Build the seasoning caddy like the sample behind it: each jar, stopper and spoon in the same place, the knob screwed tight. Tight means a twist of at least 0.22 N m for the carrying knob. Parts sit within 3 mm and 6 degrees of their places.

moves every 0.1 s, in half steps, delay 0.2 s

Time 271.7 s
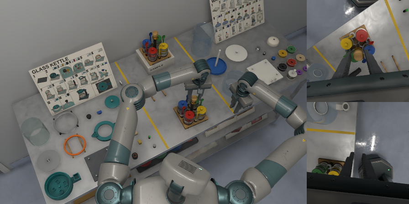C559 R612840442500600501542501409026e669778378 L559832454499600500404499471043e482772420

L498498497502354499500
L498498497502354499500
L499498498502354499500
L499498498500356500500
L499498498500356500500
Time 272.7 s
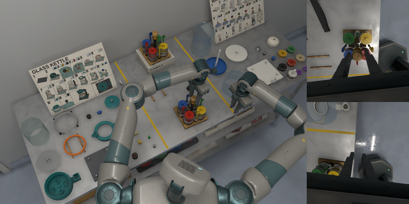C559 R612840442500600501542501409026e669778378 L559832454500600499571500429043e481769420

L499498498500356500500
L498498497500356500500
L496498498500356500500
L496498498500354500500
L499498498500354500500
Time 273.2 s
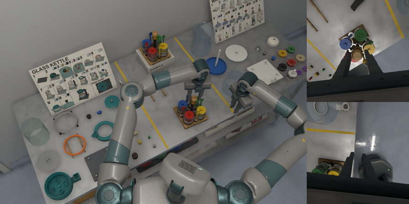C559 R612840442500600501542501409026e669778378 L559832454500600500597500524043e481768420

L499498498500354500500
L499498498500354500500
L496498498500362500500
L498498497500400500500
hold
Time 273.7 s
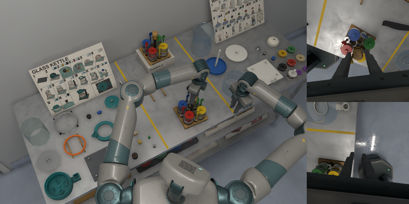C559 R612840442500600501542501409026e669778378 L559832455500600500529500596043e481765419

hold
L498498497500496500485
hold
L496498498
L497498495500500500500
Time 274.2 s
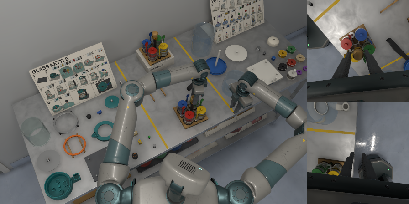C559 R612840442500600501542501409026e669778378 L559832455500600500496500600033e481764419

L497498495500508500500
L497498495500546500495
L497498495500590500500
L498498497500626500500
L498498497500640500500
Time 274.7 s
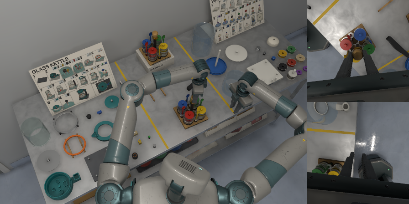C559 R612840442500600501542501409026e669778378 L559832455500600500515500599033e481765419

L498498497500646500500
L498498497500646500500
L498498497500646500500
L498498497500646500500
L499498498500646500500
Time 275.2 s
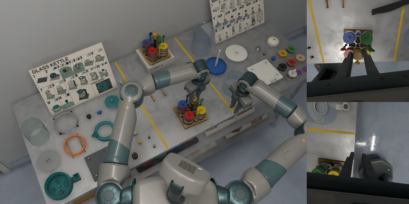C559 R612840442500600501542501409026e669778378 L559832454500600500595500530033e481767420

L499498498500644500500
L499498498500644500500
L501498497500644500500
L501498497500646500500
L501498497500646500500
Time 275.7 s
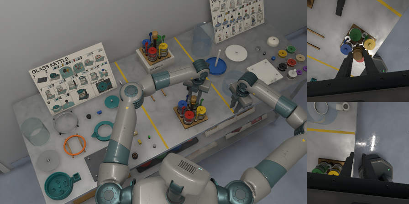C559 R612840442500600501542501409026e669778378 L559832454500600499582500442033e481769420

L501498497499646498500
L501498497499646498500
L502498496499646498500
L502498496499646498500
L501498495500646500500
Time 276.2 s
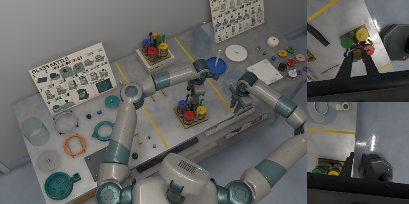C559 R612840442500600501542501409026e669778378 L559832455499600500492500400033e481771420

L501498495500646500500
L501498495498646501500
L501498495498646501500
L501498495498646501500
L500498493498646501500
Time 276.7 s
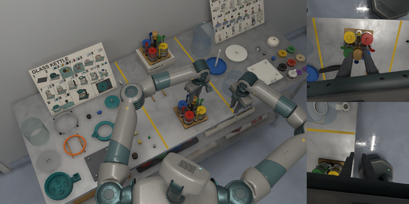C559 R612840442500600501542501409026e669778378 L559833455499600501411500455033e481772420

L500498493498646501500
L500498493498646501500
L499498494498646501500
L499498494498638501500
L499498494500600500500
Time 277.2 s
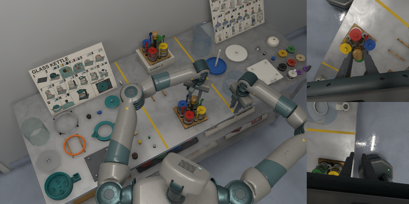C559 R612840442500600501542501409026e669778378 L559833455500600501422499562033e481773420

hold
L499498494500520500500
hold
hold
hold
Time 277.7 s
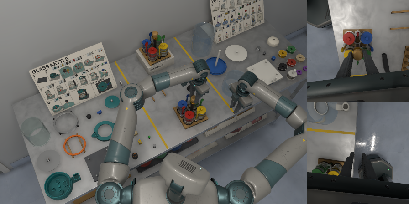C559 R612840442500600501542501409026e669778378 L559833455500600501447499585033e481773420

L498498497
hold
hold
hold
L498498497500500500500
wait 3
L498498497500458500515
L497498495500416500510
L497498495500380500500
L497498495500368500500
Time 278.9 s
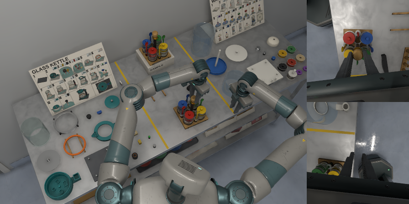C559 R612840442500600501542501409026e669778378 L559833455500600501426499568033e481773420

L499498494500364500500
L499498494500364500500
L499498494500364500500
L496498498500366500500
L496498498500366500500
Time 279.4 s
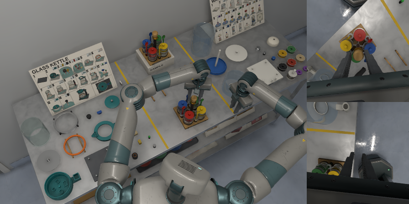C559 R612840442500600501542501409026e669778378 L559832454499600500402499479043e482772420

L496498498500366500500
L498498497500366500500
L499498498500364500500
L499498498502364499500
L499496498502364499500
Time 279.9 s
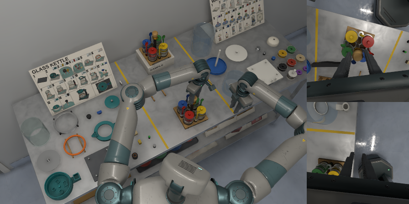C559 R612840442500600501542501409026e669778378 L559833454499600499460499408043e482771420

L498496497502366499500
L498496497500366500500
L496498498500366500500
L497498499500366500500
L497498499502366499500
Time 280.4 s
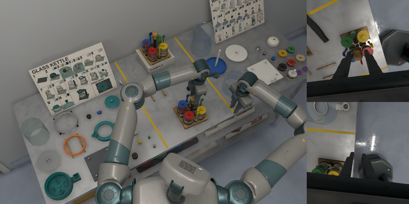C559 R612840442500600501542501409026e669778378 L559832454500600499552499415043e482770420

L499498498502372499500
L498498497502408499500
L498498497500448500500
hold
L498498497500494500485
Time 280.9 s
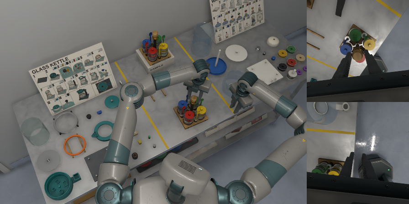C559 R612840442500600501542501409026e669778378 L559832454500600500594500466043e481769420

hold
hold
L501498497
L501498497500508500500
L501498497500542500500
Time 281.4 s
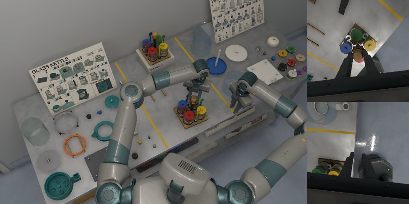C559 R612840442500600501542501409026e669778378 L559833455500600500595500468033e481769420

L501498497499580498500
L501498497499610498500
L501498497499622498500
L501498497499628498500
L501498497499628498500
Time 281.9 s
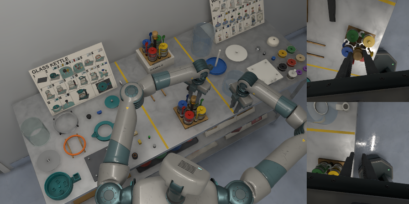C559 R612840442500600501542501409026e669778378 L559833455500600499567500426033e481770420

L501498497499630498500
L500498496499630498500
L501498495499630498500
L501498495499628498500
L501498495500628500500
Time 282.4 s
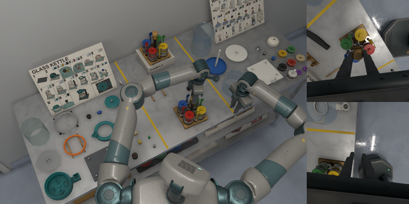C559 R612840442500600501542501409026e669778378 L559833455499600500484500401033e481771420

L501498495498628501500
L501498495498630501500
L501498495498628501500
L501498495497612499500
L501498495497594499500
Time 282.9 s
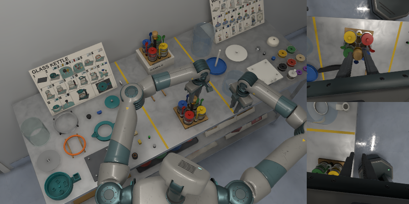C559 R612840442500600501542501409026e669778378 L559833455499600501413500451033e481772420

L500498493498580501500
L499498494500574500500
L499498494500574500500
L499498494500570500500
L499498494500550500500
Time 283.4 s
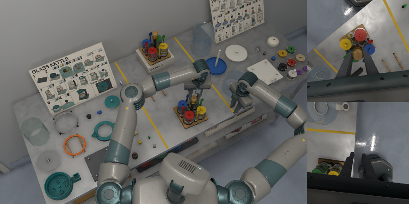C559 R612840442500600501542501409026e669778378 L559833455499600501400499508033e481772420

L499498494500528500500
hold
hold
hold
L499498494498526501500
